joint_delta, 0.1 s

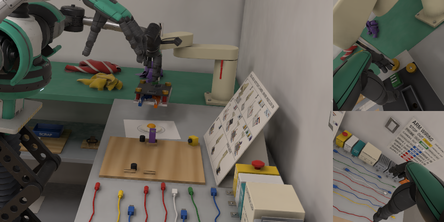R joints 11 98 36 94 97 -95 9, 393 -472 456, 0 0 -100, 100 0 0, 96, tips 15 -12 123, 21 106 124, 4 106 125, -13 107 122, -28 104 102. L joints 88 87 -87 105 -128 98 -75, 418 547 152, 1 2 -100, -3 -100 -2, 50, tips 15 -12 124, 23 -77 125, 7 -77 125, -10 -41 63, -22 -39 58. Torso joints 294. Base. Camera 566 -1638 713, -4 95 -31, 99 7 8

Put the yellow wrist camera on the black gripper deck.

R499501500499500501500500t500500500i500500500m500500500r500500500 L512487518509505528487498t500496500i500499500m500500500r500500501l500500501 B500500500
